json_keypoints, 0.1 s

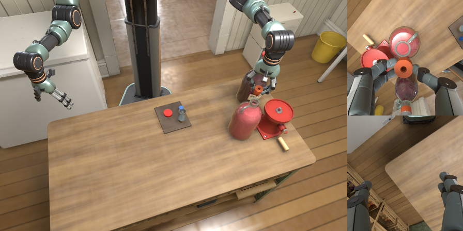R 613 -197 989, 0 0 -100, 0 100 0, 126, tips 0 -75 146, 12 74 147, -12 74 147. L 428 663 1099, 1 3 -100, -23 -97 -3, 26, tips 0 20 144, 12 -22 146, -12 -22 146. Base. Camera 1136 421 1824, -56 -8 -82, -20 98 4
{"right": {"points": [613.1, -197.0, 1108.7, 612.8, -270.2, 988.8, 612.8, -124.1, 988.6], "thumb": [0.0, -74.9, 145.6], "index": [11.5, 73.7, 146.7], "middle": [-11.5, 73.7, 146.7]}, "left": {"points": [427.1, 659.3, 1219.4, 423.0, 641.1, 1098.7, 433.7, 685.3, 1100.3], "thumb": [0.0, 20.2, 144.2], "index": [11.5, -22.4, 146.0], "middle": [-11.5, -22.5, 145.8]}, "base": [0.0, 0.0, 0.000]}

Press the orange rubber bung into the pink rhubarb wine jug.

{"right": {"points": [613.3, -197.8, 1108.5, 613.0, -270.8, 988.5, 613.1, -124.7, 988.6], "index": [11.5, 73.6, 146.8], "middle": [-11.5, 73.6, 146.8]}, "left": {"points": [426.4, 665.5, 1218.2, 423.8, 654.4, 1097.8, 431.1, 684.5, 1098.8], "thumb": [0.0, -7.5, 130.6], "index": [11.5, 1.5, 136.4], "middle": [-11.5, 0.3, 137.1]}, "base": [-0.1, 0.0, 0.000]}
